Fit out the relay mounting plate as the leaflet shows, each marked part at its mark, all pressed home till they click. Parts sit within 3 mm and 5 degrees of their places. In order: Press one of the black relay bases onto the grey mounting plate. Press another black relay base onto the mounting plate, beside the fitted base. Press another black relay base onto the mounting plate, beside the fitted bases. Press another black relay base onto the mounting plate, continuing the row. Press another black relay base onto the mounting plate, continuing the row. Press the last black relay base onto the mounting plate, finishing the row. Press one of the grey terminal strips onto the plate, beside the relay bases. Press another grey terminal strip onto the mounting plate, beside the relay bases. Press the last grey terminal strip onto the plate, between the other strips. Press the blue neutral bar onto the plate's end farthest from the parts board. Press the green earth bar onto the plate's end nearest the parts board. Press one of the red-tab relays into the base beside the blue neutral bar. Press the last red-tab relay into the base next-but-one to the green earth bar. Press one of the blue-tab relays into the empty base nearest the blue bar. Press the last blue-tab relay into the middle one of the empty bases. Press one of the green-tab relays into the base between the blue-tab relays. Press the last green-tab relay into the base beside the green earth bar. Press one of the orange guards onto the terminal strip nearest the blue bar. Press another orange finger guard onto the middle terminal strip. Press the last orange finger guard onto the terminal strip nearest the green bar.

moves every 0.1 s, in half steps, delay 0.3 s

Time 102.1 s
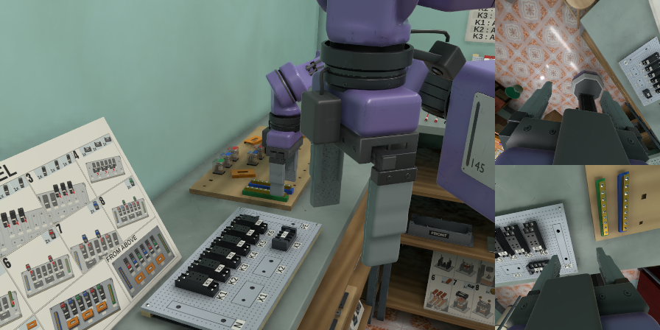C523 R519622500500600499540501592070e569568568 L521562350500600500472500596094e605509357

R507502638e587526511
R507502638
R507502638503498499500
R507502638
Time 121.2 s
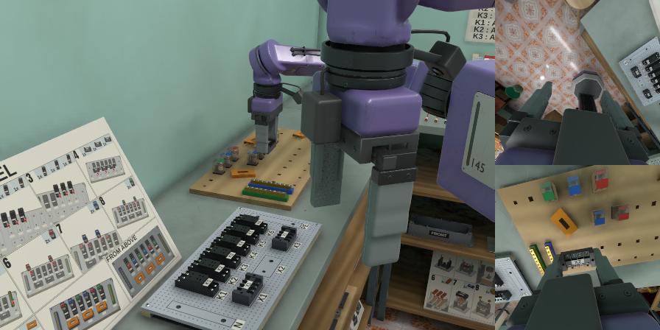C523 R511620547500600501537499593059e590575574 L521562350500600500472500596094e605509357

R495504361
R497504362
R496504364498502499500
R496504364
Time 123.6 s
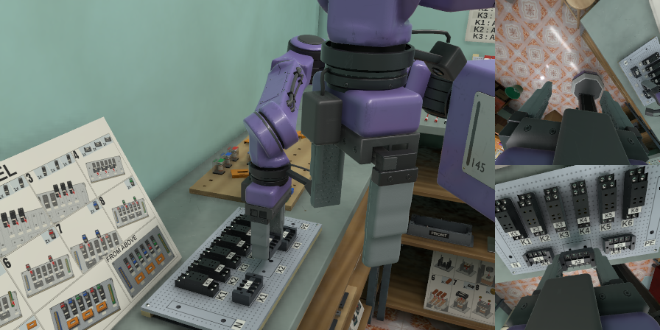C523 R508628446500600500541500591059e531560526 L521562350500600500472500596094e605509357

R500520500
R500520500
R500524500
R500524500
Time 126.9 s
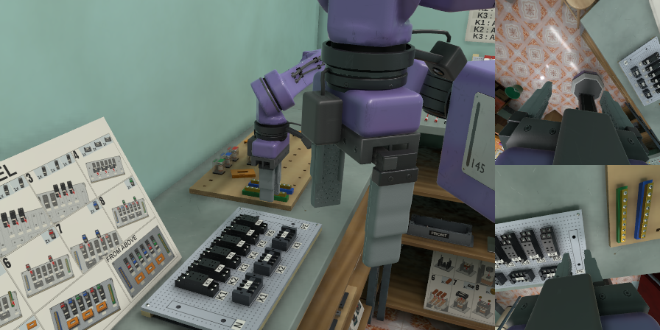C523 R511625494500600499538501593027e557566561 L521562350500600500472500596094e605509357

R509518621502498501500
R507524596
R506528564
R502522534
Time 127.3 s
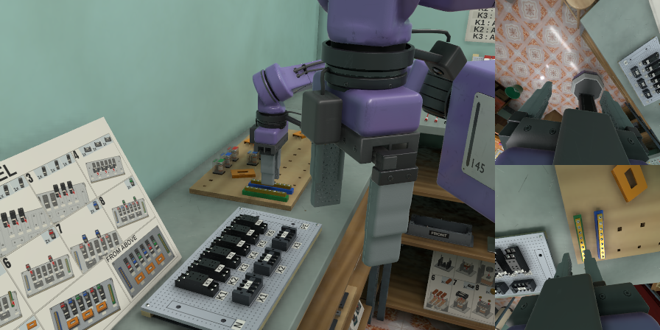C523 R512627518500600500536500593027e575571571 L521562350500600500472500596094e605509357

hold
R501502503
hold
hold
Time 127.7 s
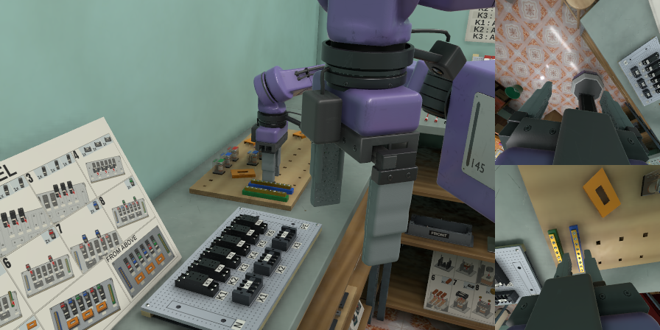C523 R513631529500600500536500593027e585575573 L521562350500600500472500596094e605509357

R500516500
R500532500501498498500
R500538500
R500532500
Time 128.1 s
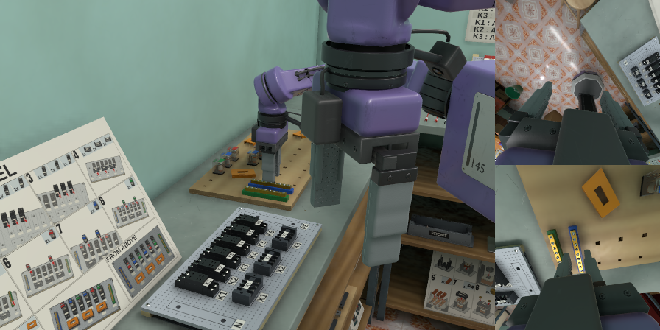C523 R513631529500600500536500593027e585575573 L521562350500600500472500596094e605509357

R502520501
R502508501
hold
hold
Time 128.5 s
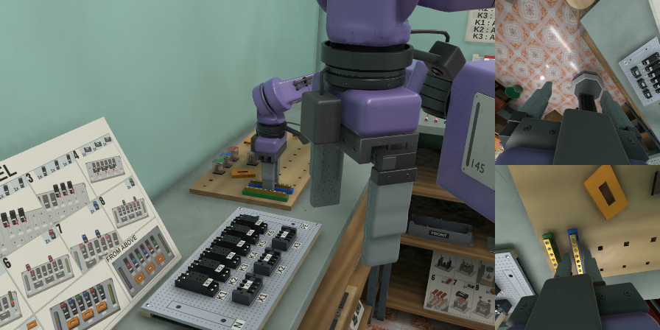C523 R513637529501600500535499594027e584575573 L521562350500600500472500596094e605509357

R500500500499500502473
hold
hold
hold
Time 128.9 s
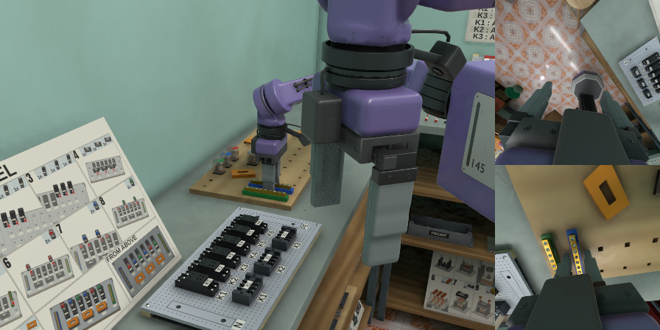C523 R513638529500600500535499594027e584575573 L521562350500600500472500596094e605509357

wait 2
R500486500
R500470500
R498444495
R497428483
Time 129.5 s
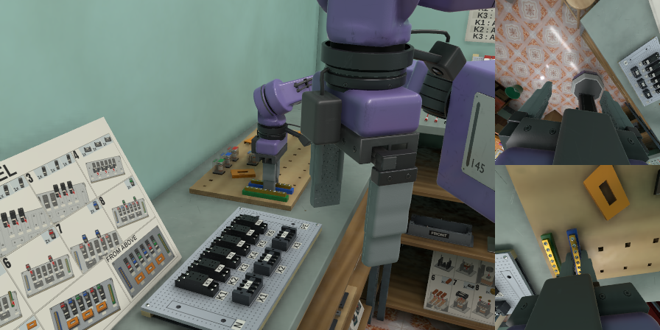C523 R513638529500600500535500594015e584575573 L521562350500600500472500596094e605509357

R486434449501502498500
R474454413
R466478388
R464490378500502500500
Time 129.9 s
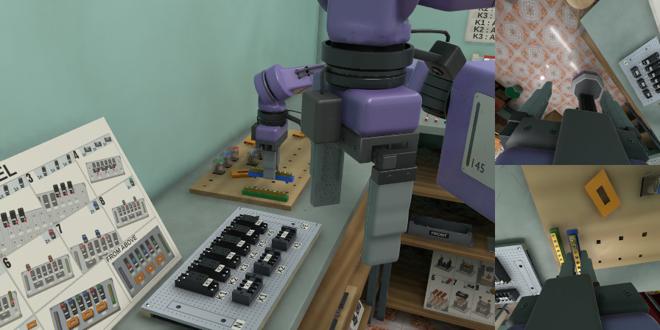C523 R513628527499600500535500594015e584575573 L521562350500600500472500596094e605509357

R465498379
R465498379e403476442
R465500379497502501500e407478433
R466500377e410482423
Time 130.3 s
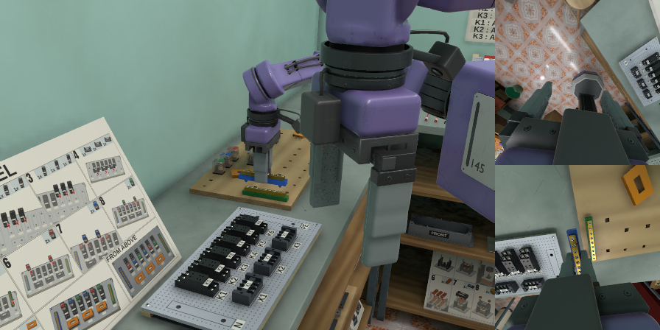C523 R507623507501600501536499593015e568569568 L521562350500600500472500596094e605509357

R464500376
R464498376499502502500
R464498376
R465498379e437490398
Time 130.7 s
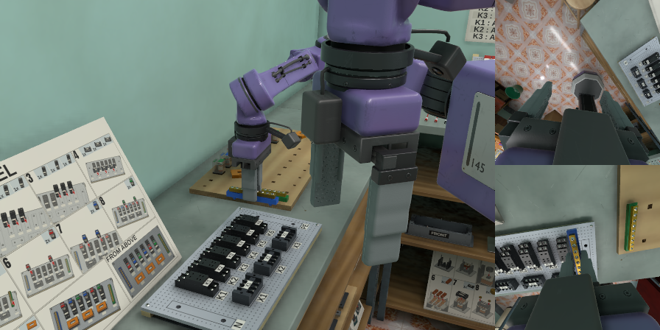C523 R501623485501600501537499593015e550564556 L521562350500600500472500596094e605509357

R465500379499502502500e446494396
R465500379e453500391
R464500378e462498386
R464498378497502503500e468504382
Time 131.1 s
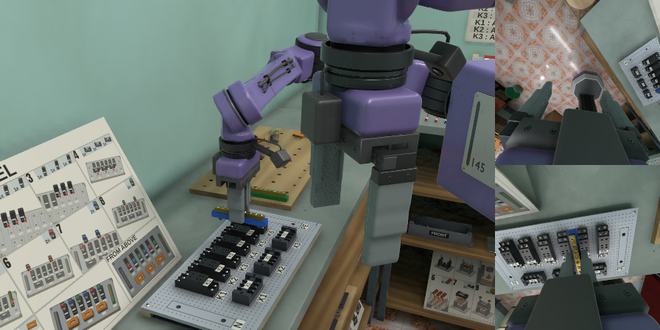C523 R494623463501600501538499592015e536560537 L521562350500600500472500596094e605509357

R464500378e478508380
R464500378498502504500e488510372
R464502382499502502500e499516368
R467504390
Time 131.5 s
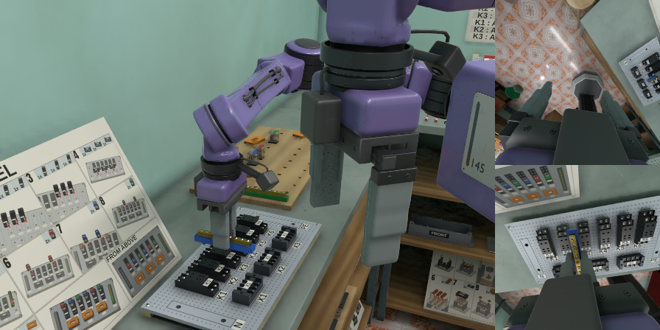C523 R488623440501600501539499592015e529560516 L521562350500600500472500596094e605509357

R474512413
R483518442
R488514473
R493508490
